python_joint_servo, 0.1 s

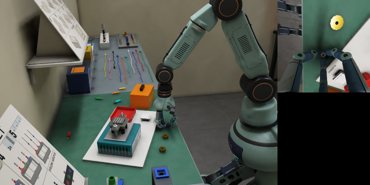R joints 8 10 125 3 34 9, 353 -50 816, 0 0 -100, 94 -33 0, 17, tips 0 -17 146, 14 7 146, -15 7 145. Torso joints 151. Base. Camera 558 987 1469, -8 -90 -42, -99 11 -4
arm.servo_j([0.135, 0.170, 2.185, 0.049, 0.590, 0.164])
arm.gripper.move(0.017)
arm.move_thumb(0.000, -0.017, 0.146)
arm.move_index(0.014, 0.007, 0.146)
arm.move_middle(-0.015, 0.007, 0.145)
torso.move(0.151)
base.move(0.000, 0.000, 0.000)

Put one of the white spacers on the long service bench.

arm.servo_j([0.114, 0.123, 2.134, 0.036, 0.685, 0.197])
arm.gripper.move(0.020)
arm.move_thumb(0.000, -0.018, 0.146)
arm.move_index(0.016, 0.008, 0.146)
arm.move_middle(-0.015, 0.008, 0.145)
